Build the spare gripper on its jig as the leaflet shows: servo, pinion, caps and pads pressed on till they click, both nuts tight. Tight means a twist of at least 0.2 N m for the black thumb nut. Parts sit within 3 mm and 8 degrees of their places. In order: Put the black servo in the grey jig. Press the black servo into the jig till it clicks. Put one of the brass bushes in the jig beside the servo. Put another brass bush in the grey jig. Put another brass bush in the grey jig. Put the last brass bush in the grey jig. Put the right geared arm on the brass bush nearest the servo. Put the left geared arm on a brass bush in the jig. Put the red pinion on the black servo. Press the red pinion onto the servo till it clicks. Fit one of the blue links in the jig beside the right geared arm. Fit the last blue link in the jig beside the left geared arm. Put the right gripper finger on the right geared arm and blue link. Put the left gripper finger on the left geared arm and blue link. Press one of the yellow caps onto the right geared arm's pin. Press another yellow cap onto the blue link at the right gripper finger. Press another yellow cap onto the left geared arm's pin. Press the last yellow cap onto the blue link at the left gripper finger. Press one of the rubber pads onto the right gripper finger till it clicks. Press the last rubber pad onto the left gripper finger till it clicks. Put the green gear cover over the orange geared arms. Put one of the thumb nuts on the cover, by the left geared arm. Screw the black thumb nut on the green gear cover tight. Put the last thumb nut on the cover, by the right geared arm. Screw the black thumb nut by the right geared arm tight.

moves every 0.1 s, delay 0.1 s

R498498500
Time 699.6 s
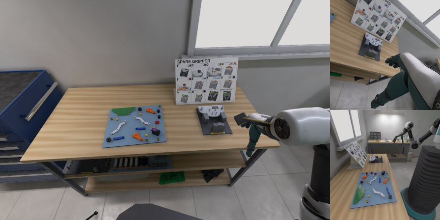C545 R566603320500600500526500596096t515488623i521606624m504606625r487607622l472604602e584613250 E515545

E490502
R499499500 E466506
E432512
R499499499 E399518
E376522
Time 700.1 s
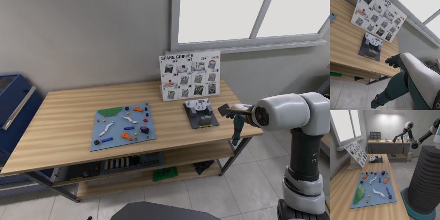C547 R545602333500600500505500600096t515488623i521606624m504606625r487607622l472604602e577612269 E503547

E369523
E381521
E409516
hold
hold
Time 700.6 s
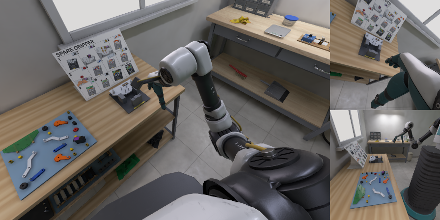C553 R482600345500600500451500587096t515488623i521606624m504606625r487607622l472604602e544610308 E470553

hold
hold
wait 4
Ri499500500m500490500r500497501
Ri497500500m500466493r500476499l501488505
Ri495500500m501445471r501442481l505457504
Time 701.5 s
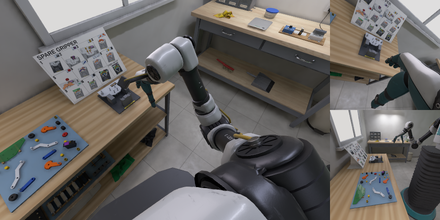C553 R478600345500600500449500586096t515488623i521606624m504600625r487604622l472604602e541610310 E469553

Ri495500500m502452457r502441455l507438480
Rm501474462r503463450l505451456
Rl503479459
Rm501498493r501499489l501498479
Rm501500495l500501492
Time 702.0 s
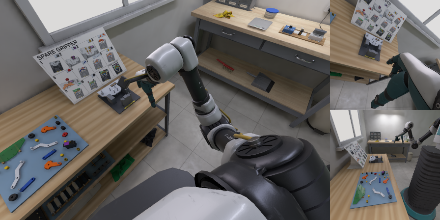C553 R478600345500600500449500586071t515488623i515605624m506543579r490539571l479538566e541610310 E469553

Rr500500498
R498498498r500501496l500501497
R496498497500499502500
R493497495499497504500
R491496492499496507500
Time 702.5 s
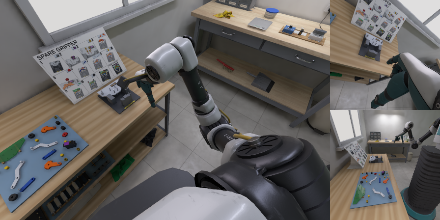C553 R478600345499600500448500586072t515488623i515605624m507544575r490540566l479539560e541610310 E469553

R488495489498495509500
R485493486497494511500
R482491483495493513500
R481488480493493516500
R481485476491492518500
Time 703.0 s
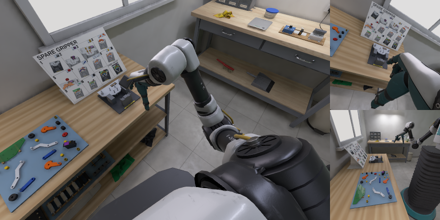C553 R471598339483598494441495580072t515488623i515605624m507544575r490540566l479539560e543610309 E469553

R482482473489492520500
R483477469486492521500
R484472467483492522500
R487467466480491524500
R491462467477492524500
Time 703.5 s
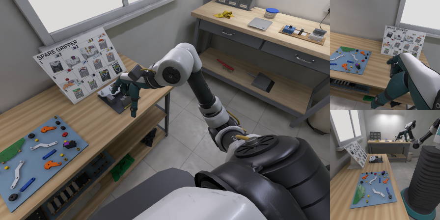C553 R461587325454584471433489574072t515488623i515605624m507544575r490540566l479539560e549610308 E469553

R496457469474493524500
R501452472471493524500
R506448477469493524500
R510446484467494522500
R513445491465494521500
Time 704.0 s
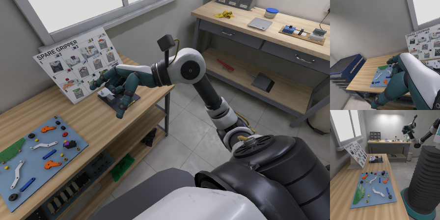C553 R460561308433531433428493569072t515488623i515605624m507544575r490540566l479539560e558608306 E469553

R516447499464494520500
R518450507463495518500
R520453515463495516500
R520459521464496515500
R520464526465496514500
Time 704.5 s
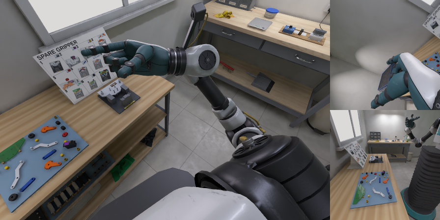C553 R469533311439465429422511561072t515488623i515605624m507544575r490540566l479539560e564607304 E469553

R518471528468496512500
R516476529470497510500
R514482529472498509500
R512487527475498508500
R509490525479498506500
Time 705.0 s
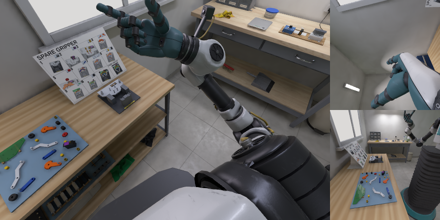C553 R479519327453423457415525547072t515488623i515605624m507544575r490540566l479539560e569605302 E469553

R506493521483498505500
R504495516487499504500
R502497510491499503500
R500498505
hold
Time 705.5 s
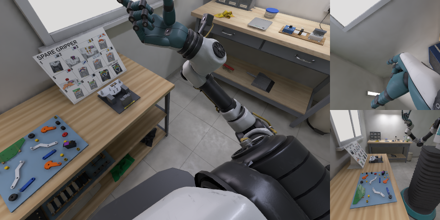C553 R483516336460412476412530538072t515488623i515605624m507544575r490540566l479539560e570605302 E469553

hold
R498498499500500500500
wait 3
R498498500499500500500
R500498501498500501500
R501497503496500502500
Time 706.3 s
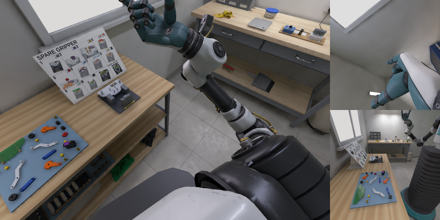C553 R484516337460411477412530537072t515488623i515605624m507544575r490540566l479539560e570605302 E469553

R502496506495500502500
R503495509494500503500
R504496511493500503500
R505497513491500504500
R505498515489500504500
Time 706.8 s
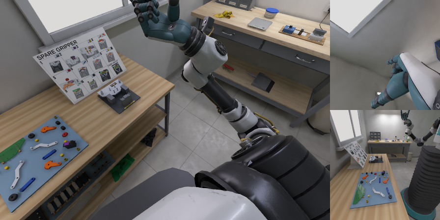C553 R487515343465407488410529534072t515488623i515605624m507544575r490540566l479539560e572604301 E469553

R505500518487500504500
R505502520486499503500
R504505523484499503500
R502508524483500502500
R500512525481500502500
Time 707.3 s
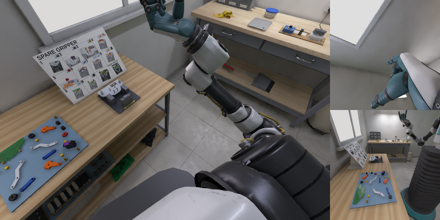C553 R491516353470405509409531526072t515488623i515605624m507544575r490540566l479539560e575602301 E469553

R498516525480499500500
R496521525479498499500
R493527524478498497500e510493498
R489533522477497496500
R484535516476495494500
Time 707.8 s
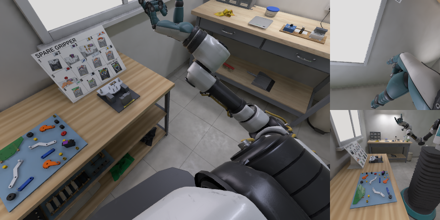C553 R490528368468416543409540509072t515488623i515605624m507544575r490540566l479539560e579599300 E469553

R483546512475494492500
R483544507476494491500
R481546501477492490500
R483556499470491491500
R490573501455492494500
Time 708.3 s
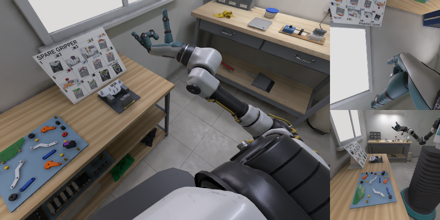C553 R482551373452442566415550483072t515488623i515605624m507544575r490540566l479539560e581599298 E469553

R498581502446496496500
R505576500446500495500
R509566496450503493500
R513560490453506492500
R515555485455508491500
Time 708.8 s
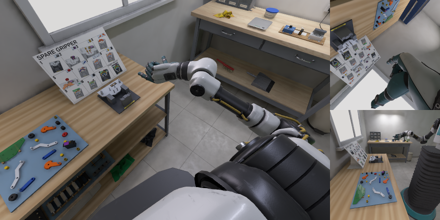C553 R484592373449517584419523447072t515488623i515605624m507544575r490540566l479539560e585596296 E469553

R517550481457509491500
R518544479460509491500
R520538478463510491500
R520532477465511490500
R519527477468511490500
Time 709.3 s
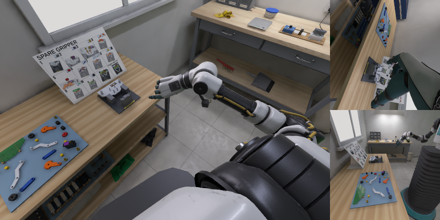C553 R494618362469576557412498453072t515488623i515605624m507544575r490540566l479539560e589592296 E469553

R518523477471510490500
R517518478475510491500
R516514480478509491500
R514511482481508491500
R511507484484507492500
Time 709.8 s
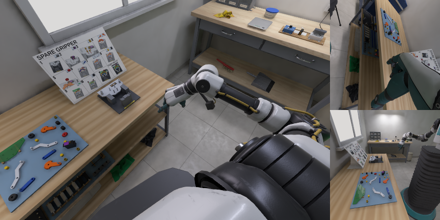C553 R505630349491598517404496473072t515488623i515605624m507544575r490540566l479539560e591588297 E469553

R509505487487506494500
R507504489489505495500
R505502493493503496500
R503501495496502497500
R501499498498501499500
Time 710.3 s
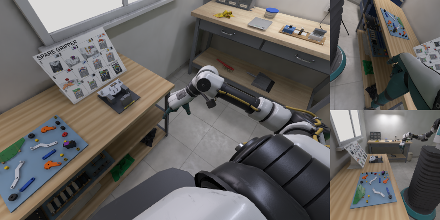C553 R509633344499600501402500481072t515488623i515605624m507544575r490540566l479539560e591588297 E469553

hold
hold
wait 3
R497498499
hold
hold
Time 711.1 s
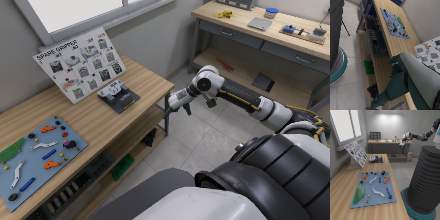C553 R510633343500600500402500481072t515488623i515605624m507544575r490540566l479539560e591587297 E469553

hold
hold
B501500505
B502499513
B504499522
B505499531
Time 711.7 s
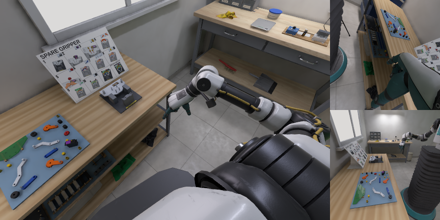C553 R509632343500600500402500481072t515488623i515605624m507544575r490540566l479539560e591587297 E469553

B507499540
B508498548
B510497555
B511497562
B512498569
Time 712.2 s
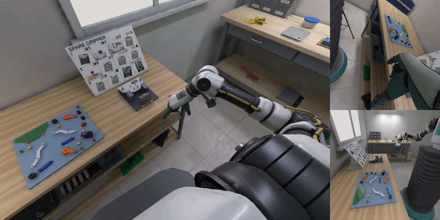C553 R509632343500600500402500481072t515488623i515605624m507544575r490540566l479539560e593587295 E469553

B513498575
B513497578
B514497583
B515497586
B515497586
